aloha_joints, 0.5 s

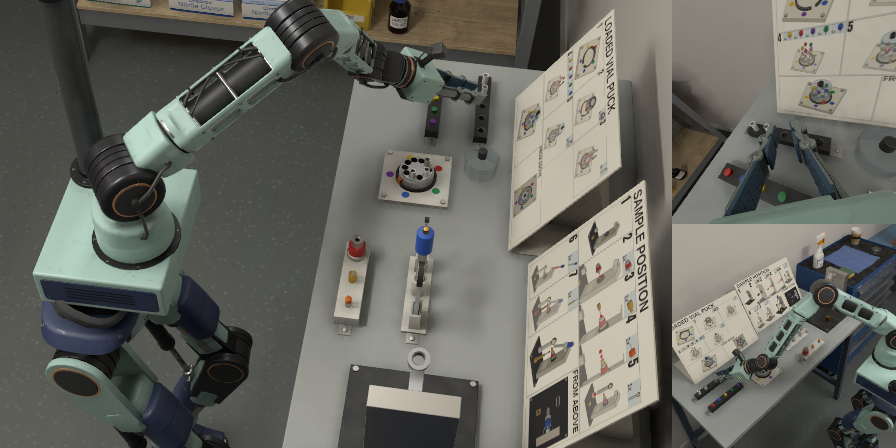R joints -33 56 25 91 47 -38 131, 580 530 80, 74 40 -54, 47 -88 -1, 23. Torso joints 381. Base. Camera 492 -1057 1536, -7 63 -77, 99 13 2
[-0.574, 0.981, 0.442, 1.594, 0.827, -0.660, 2.289, 0.17, 0.381, 0.000, 0.000, 0.000]

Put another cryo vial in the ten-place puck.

[-0.681, 1.148, 0.408, 1.291, 0.984, -0.620, 2.114, 0.17, 0.381, 0.000, 0.000, 0.000]
